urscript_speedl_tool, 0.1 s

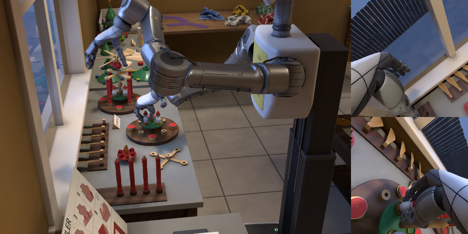R -156 923 1751, 2 95 31, -99 -2 11, 17, tips 16 33 134, 26 67 136, 7 66 135, -11 46 60. L -251 526 1422, 0 100 0, 100 0 3, 104, tips 9 10 133, 25 -112 135, 6 -113 135, -11 -113 131. Base. Camera 1015, -1 47 89, 100 2 0

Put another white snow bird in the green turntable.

speedl(in_tool([0.004, 0.000, 0.009, 0.00, 0.00, 0.00]), a=5) # right
rq_move(248) # right
set_thumb([0.000, 0.000, 0.000]) # right
set_index([0.000, 0.000, 0.000]) # right
set_middle([0.000, 0.000, 0.000]) # right
set_ring([0.000, 0.000, 0.000]) # right
speedl(in_tool([0.000, 0.000, 0.000, 0.00, 0.00, 0.00]), a=5) # left
rq_move(0) # left
set_thumb([0.000, 0.000, 0.000]) # left
set_index([0.000, 0.000, 0.000]) # left
set_middle([0.000, 0.000, 0.000]) # left
set_ring([0.000, 0.000, 0.000]) # left
set_base([0.000, 0.000, 0.00])
